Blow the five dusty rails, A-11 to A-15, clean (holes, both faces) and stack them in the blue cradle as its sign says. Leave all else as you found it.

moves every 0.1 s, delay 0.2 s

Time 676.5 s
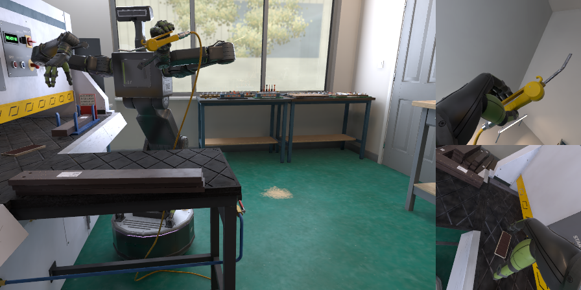C515 R328517574501600500476500403096t515491624i524602626m507602625r490540566l479539560e270485631 L465473518557508418528592529030t515480625i521435626m503435625r488436622l473439609e517484600

B529511577
R500499501 B527510573
B525510570
B523510565
B522508560
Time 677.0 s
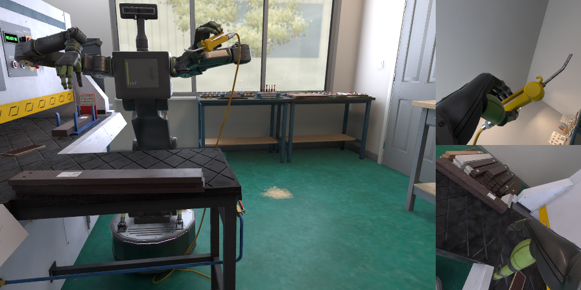C515 R361517542500600500505500400096t515491624i524602626m507602625r490540566l479539560e288485581 L509473528578508438519592536030t515479625i521435626m503435625r488436621l473439609e535484621

B521507554
B519507549
B516506543
B513505538
B511504531
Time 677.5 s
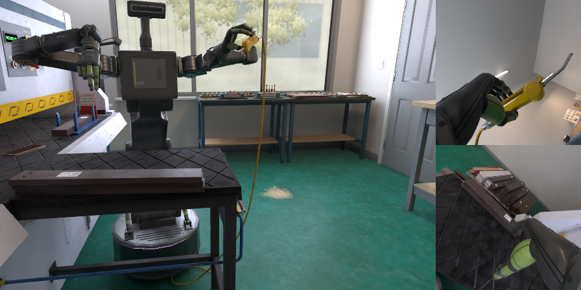C515 R390517525500600500526500403096t515491624i524602626m507602625r490540566l479539560e310485549 L538473542589508456511592539030t515480625i521435626m503435625r488436621l473439609e543484637

B509503524
B507502517
B504501510
hold
hold
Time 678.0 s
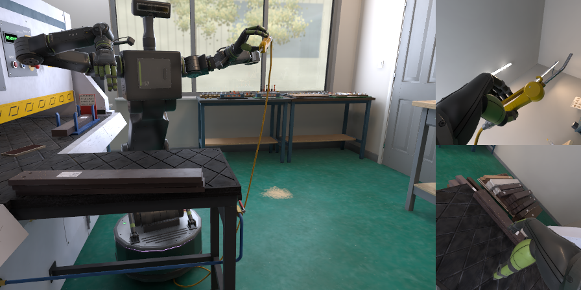C515 R404517520500600500535500406096t515491624i524602626m507602625r490540566l479539560e320485538 L550473551593508464507592539030t515480625i521435626m503435625r488436621l473439609e546484645

hold
hold
hold
hold
hold
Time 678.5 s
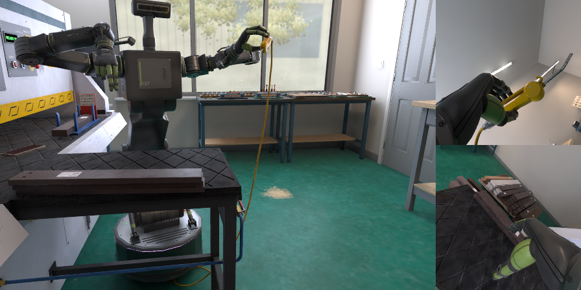C515 R404517520501600500535500406096t515491624i524602626m507602625r490540566l479539560e320485538 L550473551593508465507592539030t515480625i521435626m503435625r488436621l473439609e546484645

hold
hold
hold
Li499506498r500501500
hold
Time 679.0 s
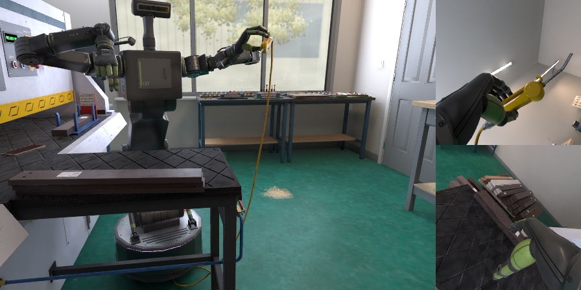C515 R404517520500600500535500407096t515491624i524602626m507602625r490540566l479539560e320485538 L550473551593508465507592540030t515480625i521435626m503435625r488436621l473439609e546484645

hold
hold
hold
hold
hold
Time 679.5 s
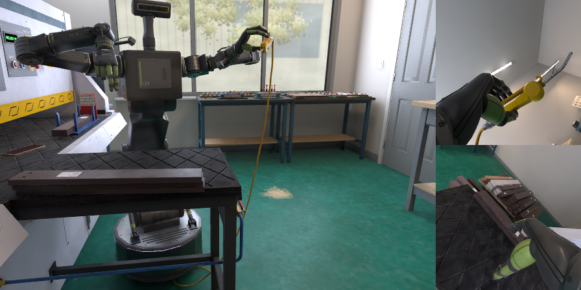C515 R404517519500600500535500407096t515491624i524602626m507602625r490540566l479539560e320485538 L550473551593508465507592539030t514480625i520435626m503435625r488435622l473439609e546484645

hold
hold
hold
hold
hold
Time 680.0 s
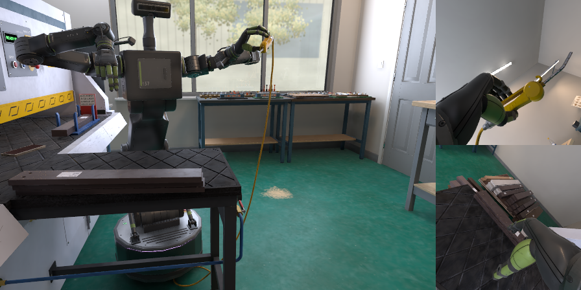C515 R404517519500600500535500407096t515491624i524602626m507602625r490540566l479539560e320485538 L550473551593508465507592539030t514480625i520435626m503435625r488435622l473439609e546484645

hold
hold
hold
hold
hold
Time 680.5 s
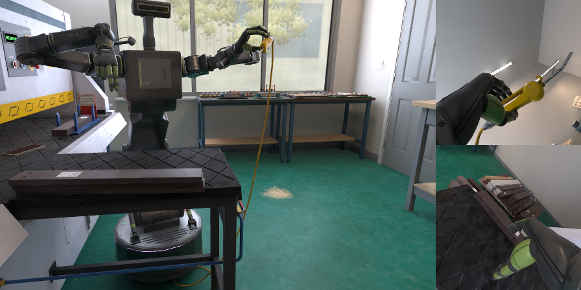C515 R404517519500600500535500407096t515491624i524602626m507602625r490540566l479539560e320485538 L550473551593508465507592539030t514480625i520435626m503435625r488435622l473439609e546484645

hold
R500502497
R501506491500501500500
R504512481500503500500
R506518472500504500500
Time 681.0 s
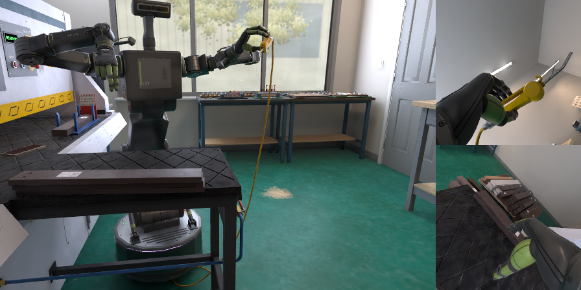C515 R405518518500600500535500406096t515491624i524602626m507602625r490540566l479539560e320486537 L550473551593508465507592539030t514480625i520435626m503435625r488435622l473439609e546484645

R508523466500505500500
R509526462499505500500
R509527459499505500500
R509527459499506500500e516507489
R509527459499506499500e518507489
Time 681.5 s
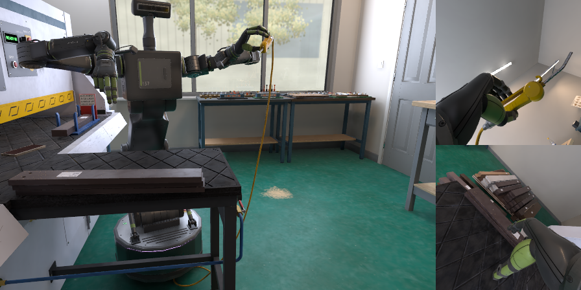C515 R409530501500600500528500404096t515491624i524602626m507602625r490540566l479539560e326491532 L550473551593508465507592540030t514480625i520435626m503435625r488435622l473439609e546484645

R509527459499506499500e519508489
R509527460499505500500
R510527459499505500500
R509526459499506500500
R509526459499506499500
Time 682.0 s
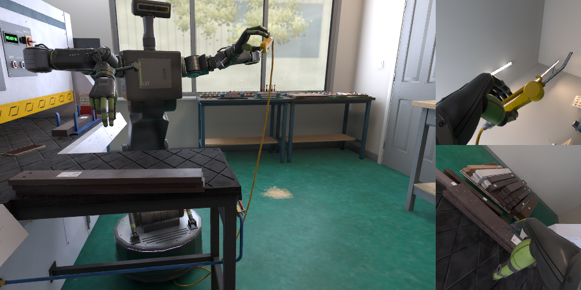C515 R414545478500600500518501402096t515491624i524602626m507602625r490540566l479539560e337496526 L550473551593508465507592540030t514480625i520435626m503435625r488435622l473439609e546485645

R510526459499506499500
R510526459499506500500e534511491
R509523463499505500500e533510493
R507519468499504499500e530511495
R505514479499503499500
